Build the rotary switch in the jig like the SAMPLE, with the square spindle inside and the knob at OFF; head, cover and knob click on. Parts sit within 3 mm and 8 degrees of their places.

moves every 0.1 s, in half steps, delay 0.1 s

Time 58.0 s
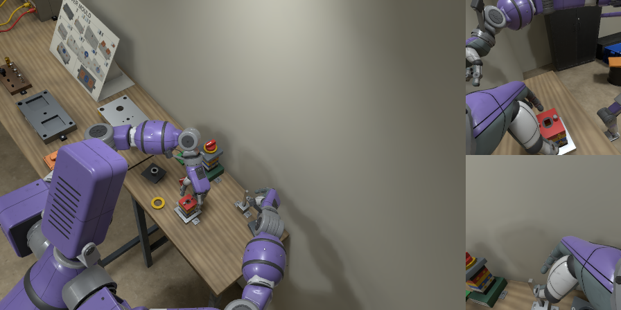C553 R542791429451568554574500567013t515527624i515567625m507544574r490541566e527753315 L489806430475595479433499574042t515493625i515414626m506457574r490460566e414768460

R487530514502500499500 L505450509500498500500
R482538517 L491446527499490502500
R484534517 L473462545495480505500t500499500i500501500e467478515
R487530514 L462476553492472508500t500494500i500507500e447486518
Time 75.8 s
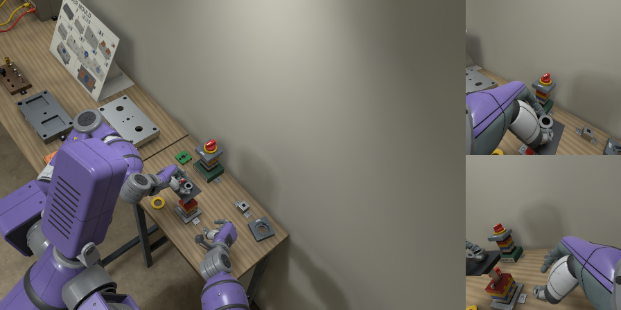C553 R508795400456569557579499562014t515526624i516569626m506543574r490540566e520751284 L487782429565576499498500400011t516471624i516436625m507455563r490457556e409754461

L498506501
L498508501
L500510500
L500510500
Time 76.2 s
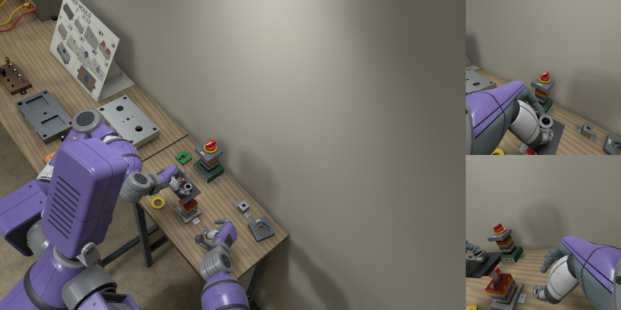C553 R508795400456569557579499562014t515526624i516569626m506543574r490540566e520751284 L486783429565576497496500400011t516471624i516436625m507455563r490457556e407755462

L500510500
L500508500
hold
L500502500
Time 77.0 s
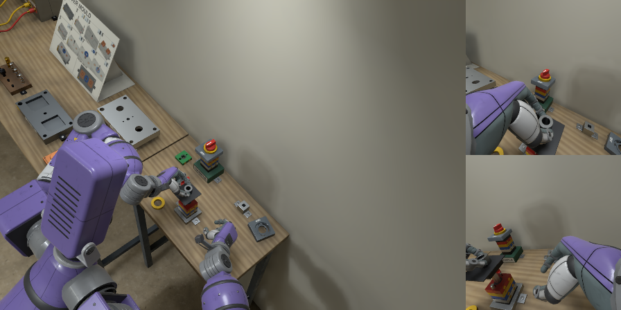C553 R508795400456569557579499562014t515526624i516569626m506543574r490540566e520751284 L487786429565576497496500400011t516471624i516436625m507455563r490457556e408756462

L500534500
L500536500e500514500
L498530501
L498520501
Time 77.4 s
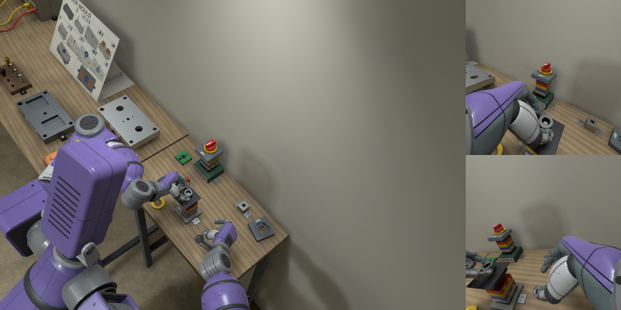C553 R508795400456569557579499562014t515526624i516569626m506543574r490540566e520751284 L487793429565576497496500400011t516471624i516436625m507455563r490457556e408760462

L500516500
L500514500
L500514500
L500514500500502500500
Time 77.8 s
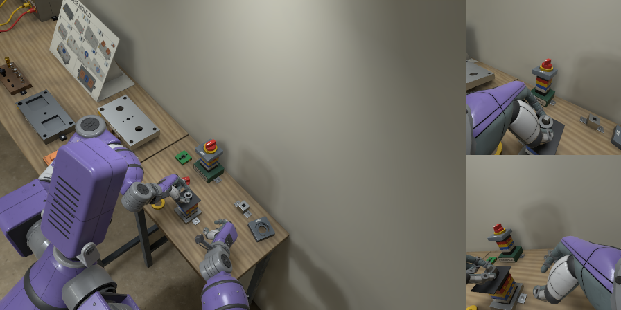C553 R508795400456569557579499562014t515526624i516569626m506543574r490540566e520751284 L486796429565576497496500400011t516471624i516436625m507455563r490457556e407762462

L500518500501504502500
L500522500501506502500
L500526500499506502500
L500530500499506502500
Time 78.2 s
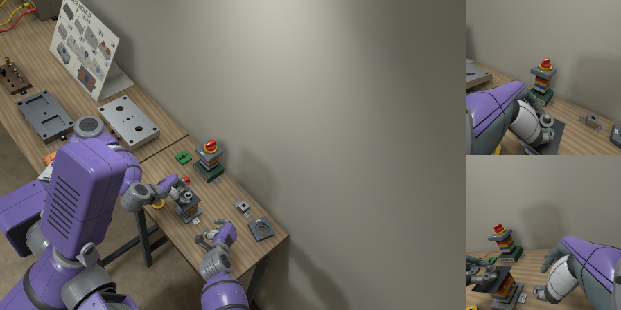C553 R508795400456569557579499562014t515526624i516569626m506543574r490540566e520751284 L486798429566575496492501400011t519471624i516436625m507455563r490457556e406763463

L502530499499506504500
L501532498
hold
L503532497498502507500
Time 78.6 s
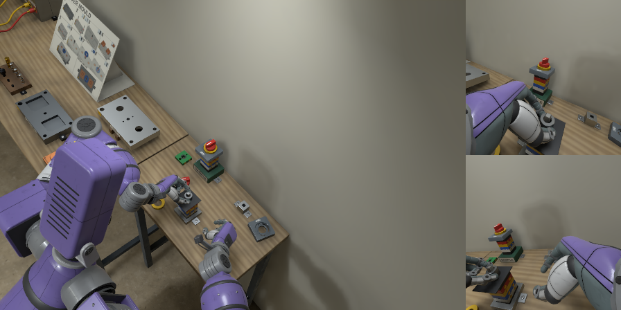C553 R508795400456569557579499562014t515526624i516569626m506543574r490540566e520751284 L486798429566575494490502401011t521472624i517436624m507455563r490457556e404764463

hold
L503530497
L503522497496498507500
L503512497495494505500e515498496
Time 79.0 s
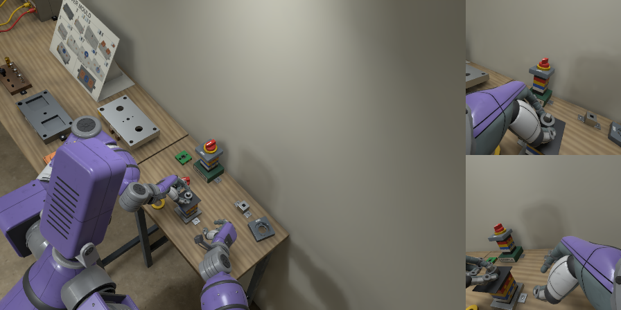C553 R508795400456569557579499562014t515526624i516569626m506543574r490540566e520751284 L486798429566575494489502401011t521472624i517436624m507455563r490457556e404764463

L503504497497492505500e523492492
L501496498499492504500
L501492498499494502500
L502488499
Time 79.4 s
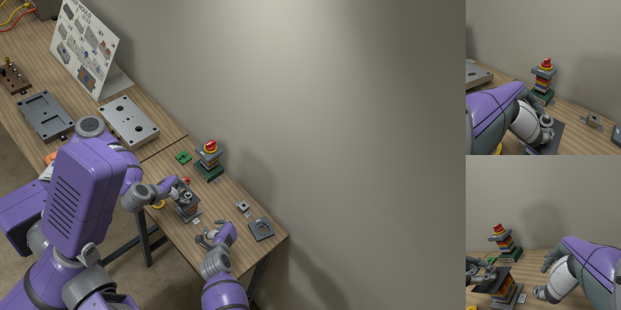C553 R508795400456569557579499562014t515526624i516569626m506543574r490540566e520751284 L486797429565576497495501400011t518471624i516435625m507455563r490457556e407762462

L500490500
L500490500
R499500498
L500496500
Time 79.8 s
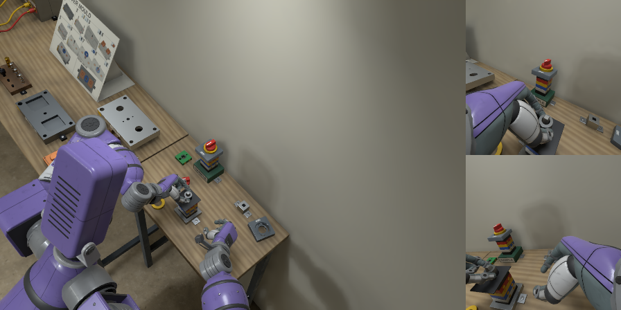C553 R508795400456569557579499562014t515526624i516569626m506543574r490540566e520751284 L487796429565576497495500400011t516471624i516435625m507455563r490457556e408762462

Lt503482494i502519494
hold
hold
L500500500
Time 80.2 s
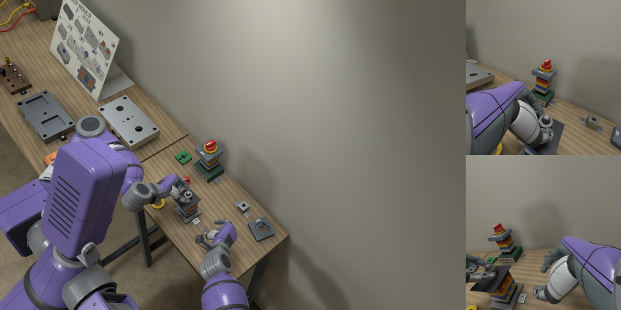C553 R508795400456569557579499562014t515526624i516569626m506543574r490540566e520751284 L487796429565576497495500400011t516471624i515435625m507455563r490457556e408762462

L500502500
hold
L498502499t503486496i503515496
L498502499t501495499i501505499
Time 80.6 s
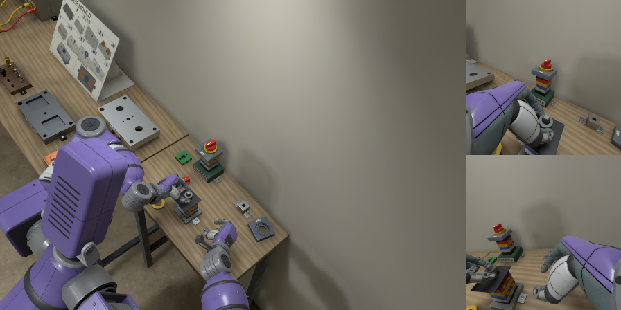C553 R508795400456569557579499562014t515526624i516569626m506543574r490540566e520751284 L487796429565576497495500400011t516471624i515435625m507455563r490457556e408762462

Lt500501500i500499500
Lt500501500
Lt500502500i500498500
Lt500502500i500498500
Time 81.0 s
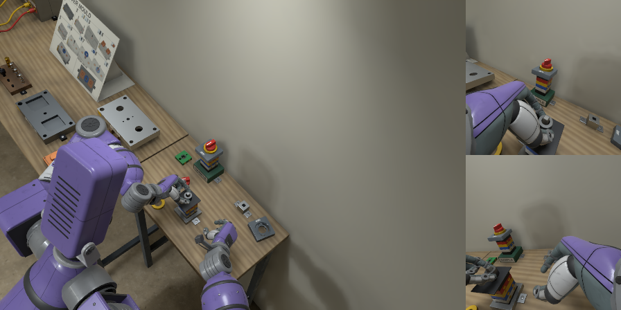C553 R508795400456569557579499562014t515526624i516569626m506543574r490540566e520751284 L486796429565576497495500400014t516473624i515433625m507455563r490457556e408762462

Lt500506500i500495500m500500502r500501502
Lt500509500i500492500m500501506r500501505
Lt499508500m500502507r500501505
Lm500501507r500501505
Li500498500m500500505r500501505
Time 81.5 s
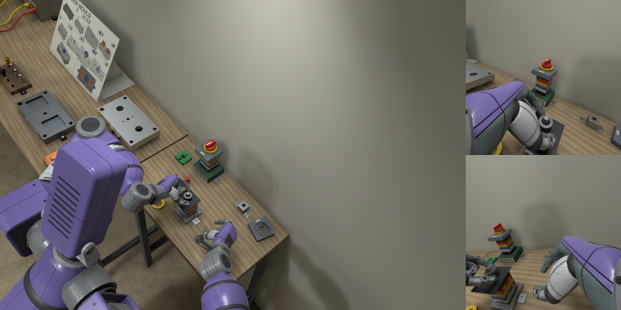C553 R508795400456569557579499562014t515526624i516569626m506543574r490540566e520751284 L486796429565576497495500400025t516481624i515426625m507457568r490458560e408762462

Lm500499504r500502504
Lr500501503
hold
hold
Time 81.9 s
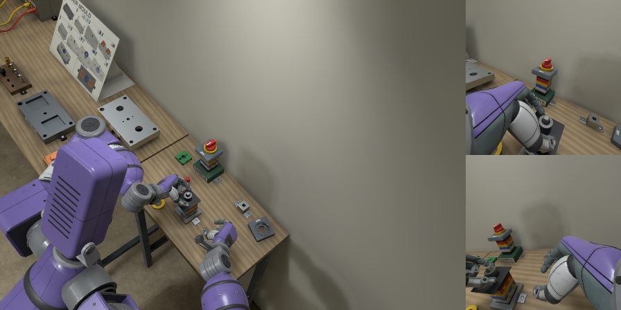C553 R508795400456569557579499562014t515526624i516569626m506543574r490540566e520751284 L486796429565576497495500400028t515483624i515424625m507456574r490460565e408762462

R509496502500510500500t500494500i499505499 L490474501
R518492504500518500500t500489500i499510499 L479450508500502500500e475468507
R519496503500526500500t500484500i499515499 L470454535499512498500e422472517
R520502505500534500500t500482500i500517500 L467476563499524496500
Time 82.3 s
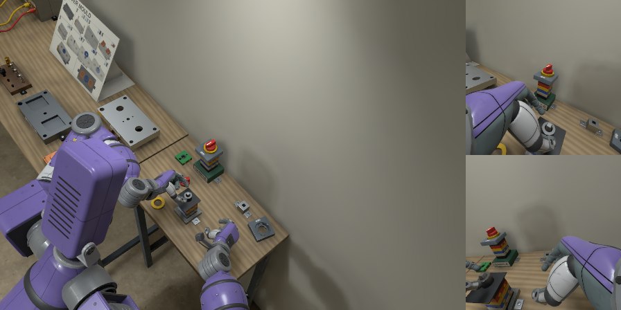C553 R511794401461569561584499554025t515519624i515575625m506543574r490540566e520751284 L484790430565576496494500400028t515483624i515424625m507456574r490459566e405759463

R520504507500538500500t500482500i500518500 L467500579498532494500
R520506507500538500500t500484500i500516500 L471518586498538494500
R522506505500538500500 L475528585498538494500
R520506505500538500500e514494546 L480528580498536492500
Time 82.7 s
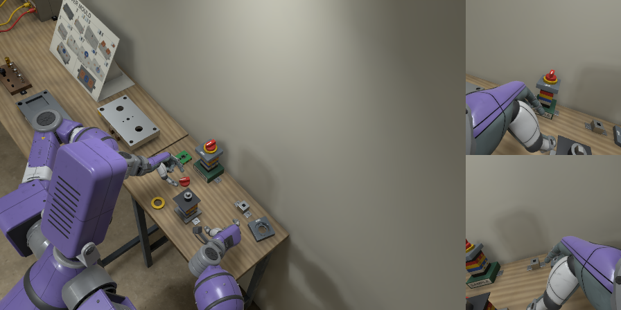C553 R516795402479569569596499529058t515497624i515598625m506543574r490540566e522753289 L477791446564574479470500405028t515483624i515424625m507456574r490459566e374761465

R520508505500538500500e512490555 L484524566498528494500
R520510507500538500500 L487520553499518496500
R520510507500538500500 L493512529499510498500
R520510507500538500500
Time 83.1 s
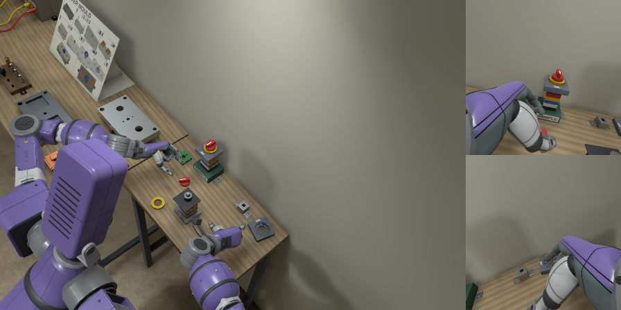C553 R521797404499569572600500502062t515495624i515600625m506543574r490540566e525751300 L473795458562571467453500412028t515483624i515424625m507456574r490459566e357764460

R520510507500538500500
R520510507500536500500
R520512507500538500500
R521512509500538500500
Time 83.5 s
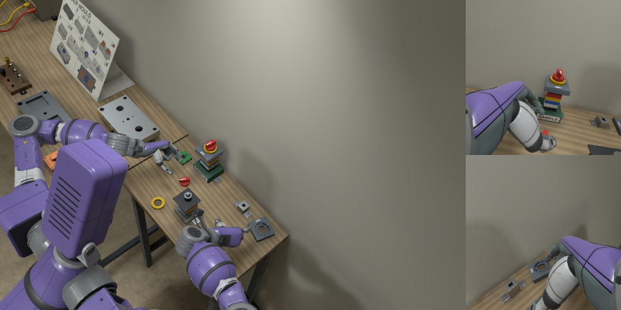C553 R527799405519569570597500474062t515495624i515600625m506543574r490540566e527752312 L473795459562571467452500412028t515483624i515424625m507456574r490459566e356764460

R521512509500538500500
R521512509500538500500e494500564
R521514509498538501500e491484567
R521514509498538501500e484476564
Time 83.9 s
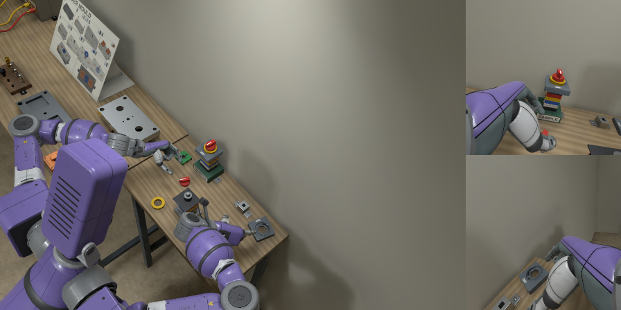C553 R532802407538569562585500448062t515495624i515600625m506543574r490540566e526753326 L473795459562571467452500412028t515483624i515424625m507456574r490459566e357764460

R522514511500538500500e480472565
R523514510500538500500e478476564
R526514512499536498500e479490560
R528516511500536500500e478494556
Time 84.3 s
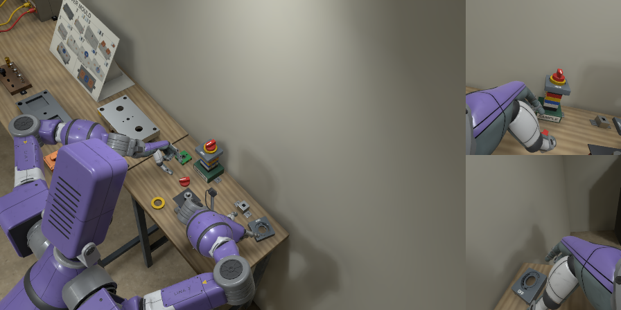C553 R537805408554569549567500426061t515495624i515600625m506543574r490540566e522748340 L473795459562571467453500412028t515483624i515424625m507456574r490459566e357764460

R528522511500536500500e478504551
R528522513500532500500e483520546
R526524512500524500500
R523524508500514500500
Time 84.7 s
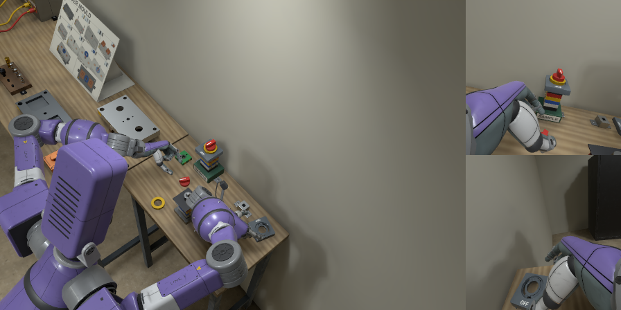C553 R544809411564569534547500412062t515495624i515600625m506543574r490540566e517749351 L473795459562571467453500412028t515483624i515424625m507456574r490459566e357764460

R514518505500506500500
hold
R500500500
hold
R502502499
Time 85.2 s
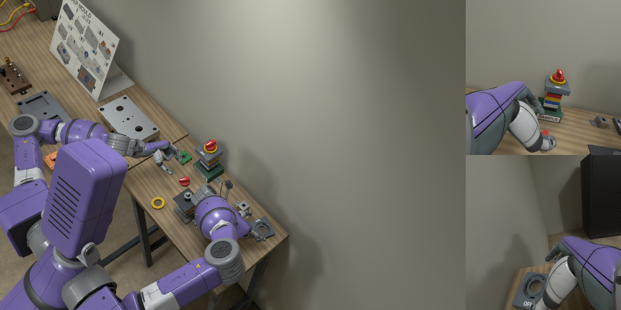C553 R546812411566569531543500410062t515495624i515600625m506543574r490540566e516753354 L473795459562571467452500412028t515483624i515424625m507456574r490459566e357763460

R507514504
R514530507
R517536508
R517534508
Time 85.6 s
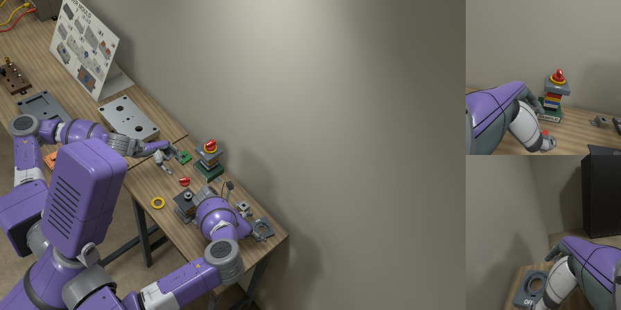C553 R548815412566569531543500410062t515495624i515600625m506543574r490540566e516755355 L473795459562571467452500412028t515483624i515424625m507456574r490459566e357763460

R514530507
R512522505
R507512502
R502502501
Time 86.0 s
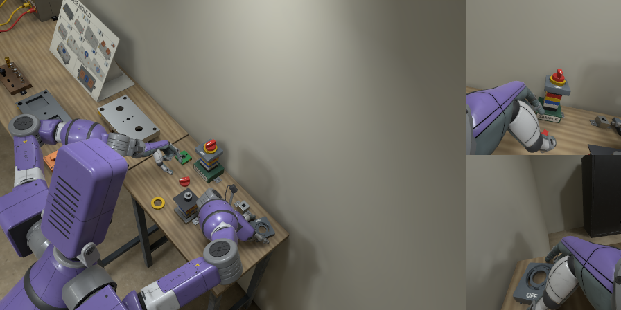C553 R551822414566569531543500410062t515495624i515600625m506543574r490540566e515759357 L473795459562571467453500412028t515483624i515424625m507456574r490459566e357763460

hold
Rt500503500i500496500
Rt500509500i500490500
Rt500512500i500487500
Rt500512500i500489500
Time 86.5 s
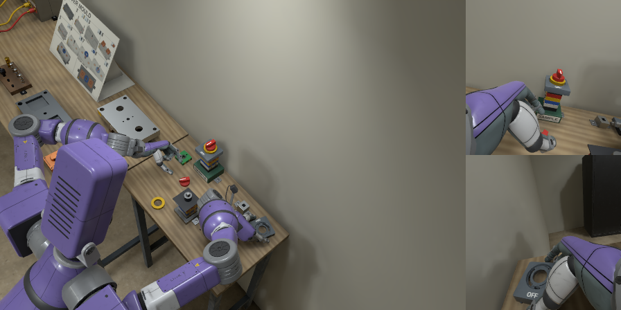C553 R551822414566569531543500410055t515498624i515595625m506543574r490540566e515759357 L473795459562571467452500412028t515483624i515424625m507456574r490459566e357763460

Rt500505501i500495501m500500499r500500499
Rt501513501i501487501m500500497r500500497
Rt501520500i502479500
Rt501521499m500500497r500500497
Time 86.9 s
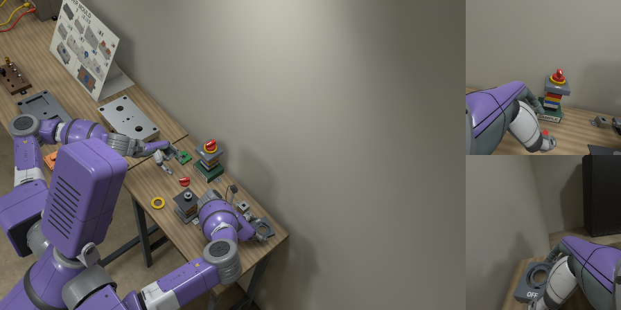C553 R551822414566569531543500410048t515503625i515589626m506543572r490541564e515759357 L473795459562571467452500412028t515483624i515424625m507456574r490459566e357763460

R500498500m500500497r500500497
R500488500m500500497
R500474500m500500497r500500497
R500466500
R500466500m500500497r500501497
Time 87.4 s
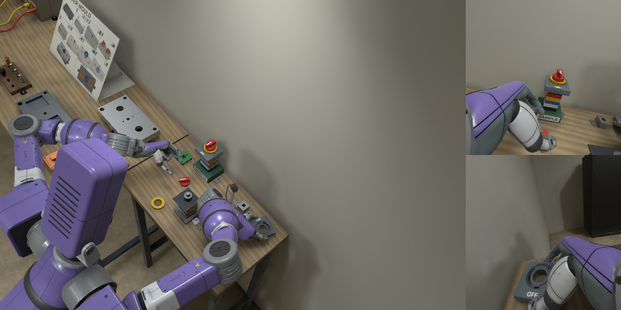C553 R552819414566569531543500410047t515504625i515589626m506543568r490541560e515758356 L473795459562571467452500412028t515483624i515424625m507456574r490459566e357763460

R500478500
R500492500m500500497r500501498
hold
Rm500501498r500501498
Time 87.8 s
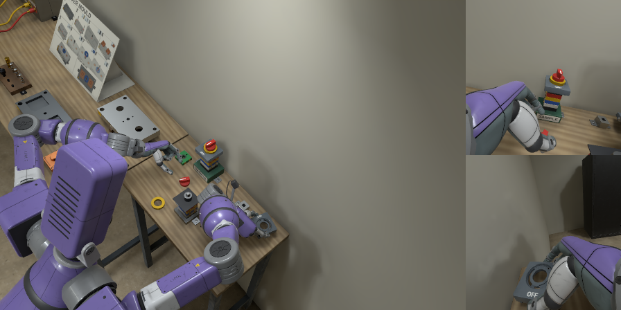C553 R551814414566569531543500410047t515504625i515589626m506543565r490542557e516755355 L473795459562571467452500412028t515483624i515424625m507456574r490459566e356763460

R498496501
R494472502
R488446501500494500500
R474432503500482500500
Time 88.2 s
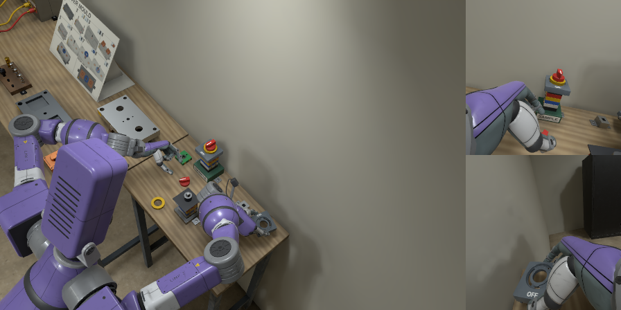C553 R551810414565569532544500410048t515504625i515589626m506544563r490543556e516753355 L473795459562571467452500412028t515483624i515424625m507456574r490459566e357763460

R460434506500472500500
R455442508500464500500
R456458506500462500500
R460468504500462500500
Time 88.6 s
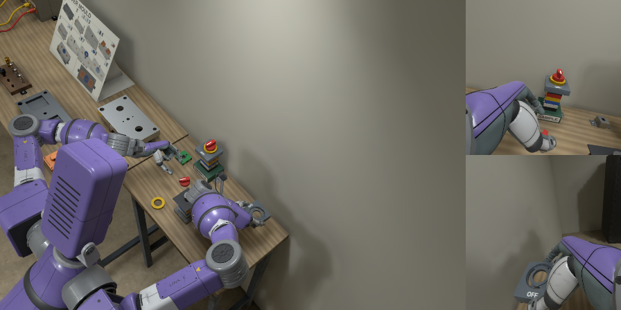C553 R542797416557569546563500422048t515504625i515589626m506544563r490543556e517743349 L473795459562571467452500412028t515483624i515424625m507456574r490459566e356763460

R462474506500462500500
R460478506500462500500
R460482506500464500500
R463482508500464500500
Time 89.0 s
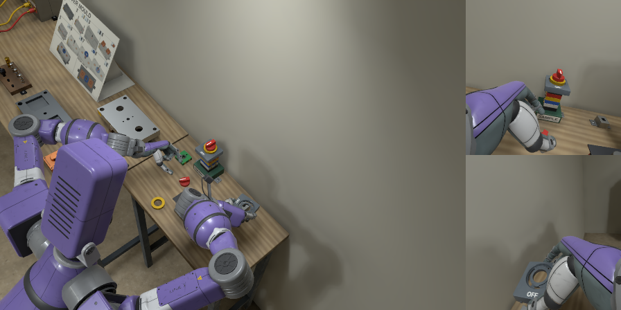C553 R532792417542568560582500443048t515504625i515589626m506544563r490543556e519738341 L473795459562571467452500412028t515483624i515424625m507456574r490459566e356763460

R463484508501462502500e504482462
R462486506501462502500e504484462
R462488506500462500500e505490464
R463488508500462500500
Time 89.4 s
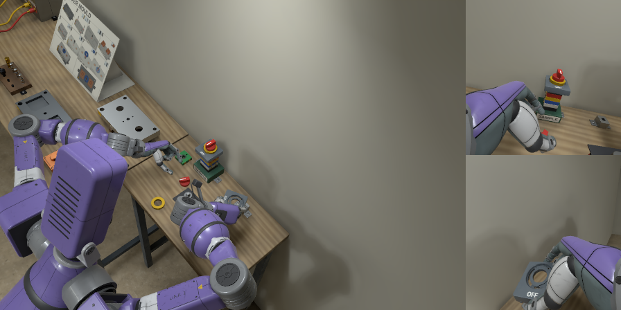C553 R523788419524569569595500468048t515504625i515589626m506544563r490543556e520734333 L473795459562571467452500412028t515483624i515424625m507456574r490459566e356763460

R463490508500460500500
R463490508500460500500
R463492508500462500500
R463492508501462502500
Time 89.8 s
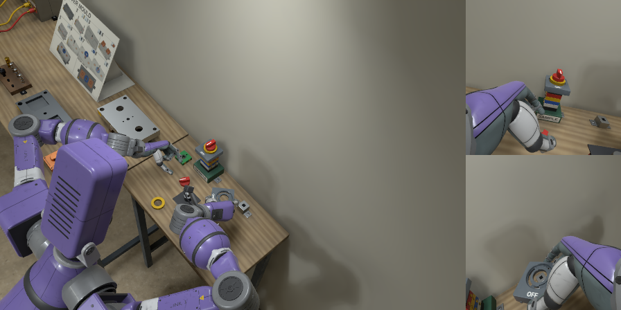C553 R515786421503569573600500496048t515504625i515589626m506544563r490543556e521734325 L473795459562571467452500412028t515483624i515424625m507456574r490459566e356763460

R461494508501462502500
R463494510500462500500e501500473
R461496510500462500500t502520499i501480499m500501499r500501500e500498477
R461496510501462502500e503506479
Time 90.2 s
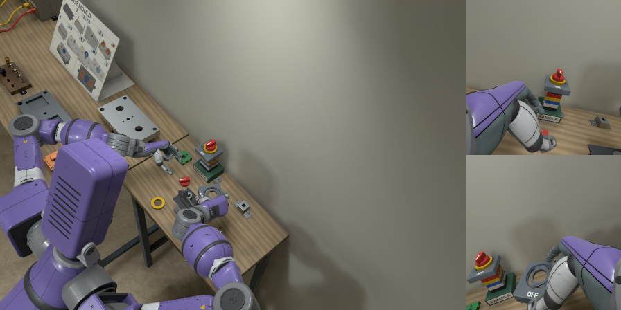C553 R506785423482569570597500524048t515504625i515589626m506544563r490543556e522734319 L473795459562571467452500412028t515483624i515424625m507456574r490459566e357763460

R461498510500460500500e509522479
R461500510500460500500e509524485
R459502511501462502500e503510495
R457504511501464502500
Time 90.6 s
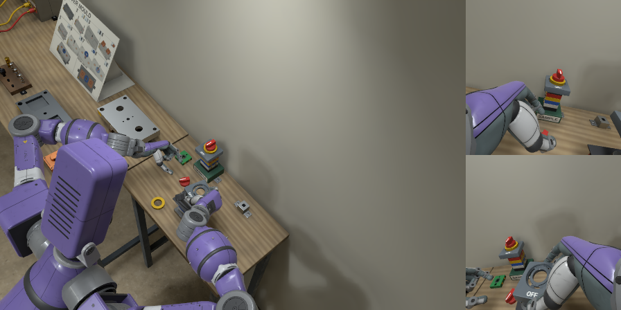C553 R496785425463569562586500551048t516504625i515589626m506545562r490543556e523737315 L473795459562571467452500412028t515483624i515424625m507456574r490459566e356763460

R459510511500468500500
R471524508500480500500
R483534505500492500500
R492524502
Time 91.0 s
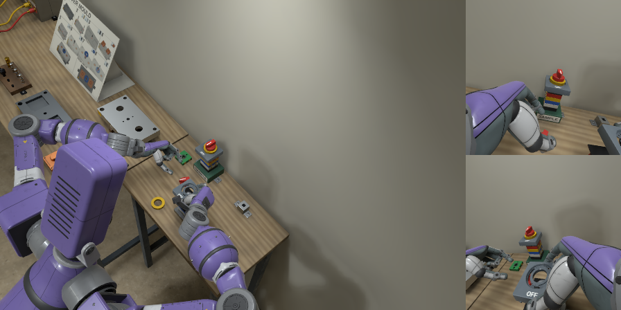C553 R488789426451569554574500567048t516504625i515589626m506545562r490543556e524739317 L473795459562571467453500412028t515483624i515424625m507456574r490459566e357763460

R498508501
hold
hold
R502508499500498500500
R502514499
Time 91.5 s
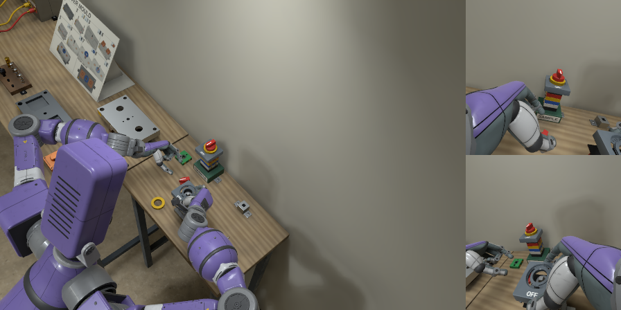C553 R487790426451569554574500567048t516504625i515589626m506545562r490543556e524741318 L473795459562571467452500412028t515483624i515424625m507456574r490459566e357763460

R500518500499500498500
R500518500499500498500
R498518501
R500514500t500521499
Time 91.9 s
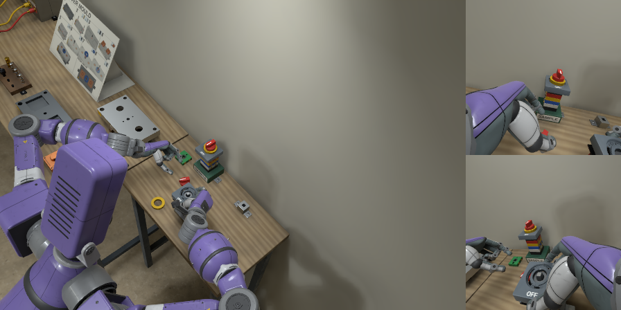C553 R487794426451569553574500568048t516504625i515589626m506545562r490543556e525744318 L473795459562571467452500412028t515483624i515424625m507456574r490459566e357763460

R500512500
R500512500
hold
hold
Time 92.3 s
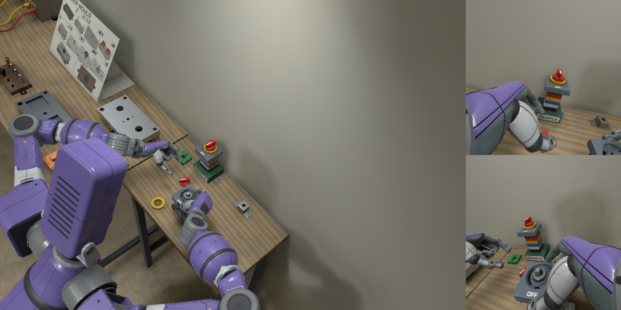C553 R487797426451569553574500568048t515504625i515589626m506545562r490543556e526746319 L473795459562571467452500412028t515483624i515424625m507456574r490459566e357763460

hold
Rt500510500i500490500
Rt501500500i500499500
Rt500499500i500501500
Rt500499500i500501500
Rt499499500i500502500
Rt500498500i500502500
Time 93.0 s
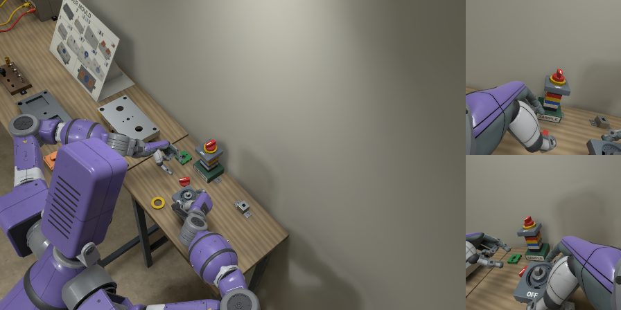C553 R487797426451569553574500568051t515502624i515591625m506545562r490543556e526746319 L473795459562571467452500412028t515483624i515424625m507456574r490459566e357763460

Rt500494500i500506500m500499504r500498504
Rt500495500m500498507r500497506
Rm500499508r500497507
Rm500499507r500499506
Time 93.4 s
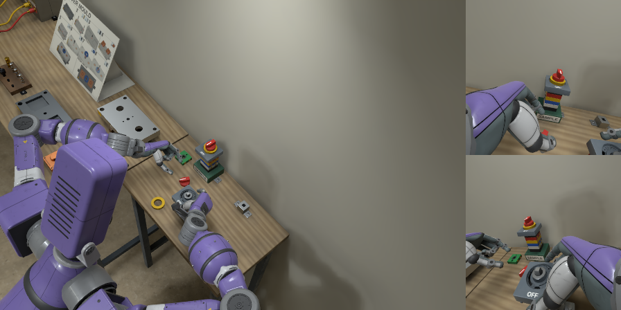C553 R487797426451569553574500568059t515496624i514597625m506544568r490541560e526746319 L473795459562571467452500412028t515483624i515424625m507456574r490459566e357763460

R500496500m500500505r500500504
R500486500r500500503e496478499
R500476500e494476500
R500474500m500500501e495476495
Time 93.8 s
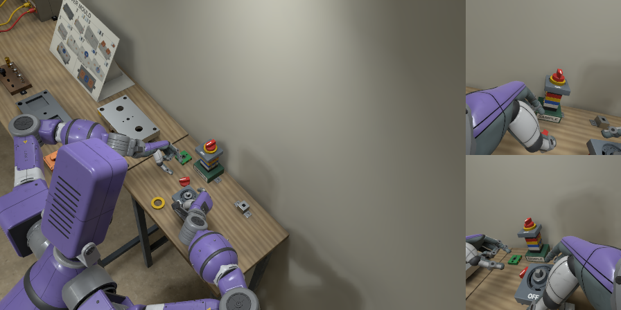C553 R488795426451569553574500568059t515496624i514598625m506543574r490540565e525745319 L473795459562571467452500412028t515483624i515424625m507456574r490459566e357763460

R501482502t500506500i500495500e496482499
R500492506t500511500i500489500e497488505
R500498506t500512500i500489500e500500506
Rt500503500i500499500
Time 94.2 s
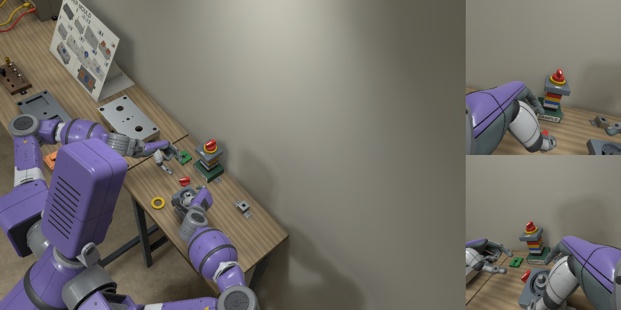C553 R487792427451569553574500568048t515504625i514590626m506543574r490540566e524741319 L473795459562571467452500412028t515483624i515424625m507456574r490459566e357763460

Rt500513500i501488500m500500499r500500499
R500500500t500501500i500498500m500501500r500500501
Rt500503500i500493500m500501500r500500501
Rt500502500i500497500m500500501
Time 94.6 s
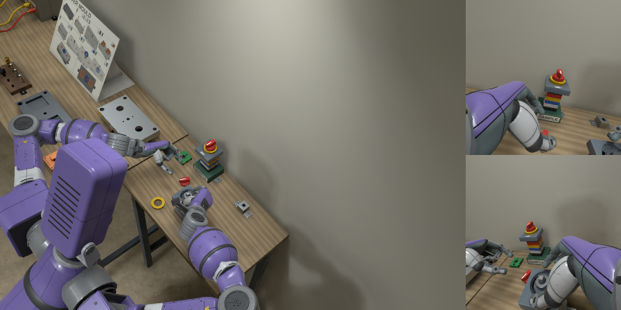C553 R487792427451569553574500568036t515511625i515582626m506544574r490540566e524741319 L473795459562571467452500412028t515483624i515424625m507456574r490459566e356763460

Rt500503500
Rt500503500r500500499
Rt501504499i501494499m500500499
Rt501513498i501485497m500500497r500500497
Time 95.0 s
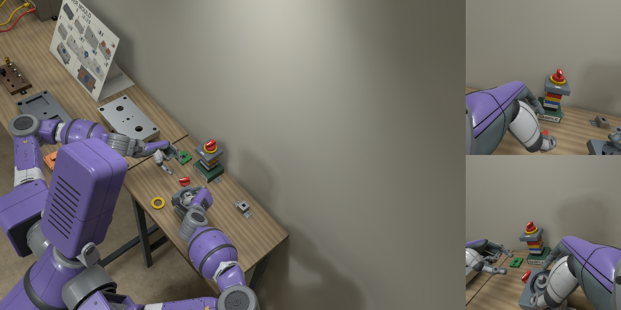C553 R487792427451569553574500568032t515514625i515578626m506544575r490540566e524741319 L473795459562571467452500412028t515483624i515424625m507456574r490459566e357763460

R500504500t500501500i500501500m500500499r500501500
R500510500m500500501r500500501
R500514500i499508501
R500514500t500498500
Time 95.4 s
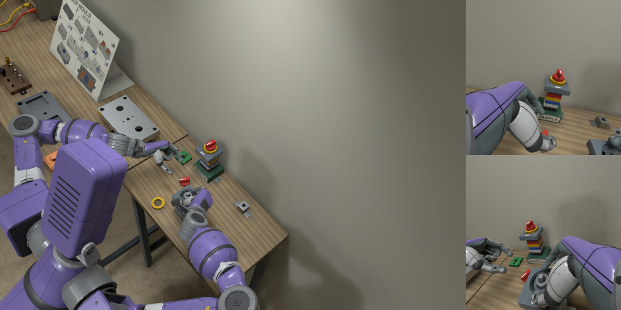C553 R487793427451569553574500568028t515517624i515577625m506544574r490540566e525742320 L473795459562571467452500412028t515483624i515424625m507456574r490459566e357763460

R500516500
R500520500t498499500
R500524500i499501500
R498528501496500501500t496499500
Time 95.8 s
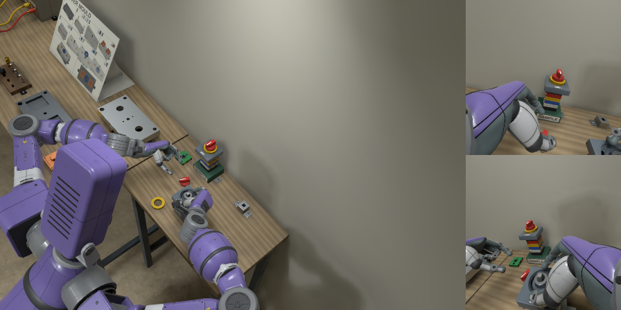C553 R488794427451569554573499568029t518516624i517577625m506544574r490540566e525744319 L473795458562571467452500412028t515483624i515424625m507456574r490459566e357763460

R499530502t495499500
Rt493498500i497501500
Rt492499500
Ri496502501
R496522501t491499501
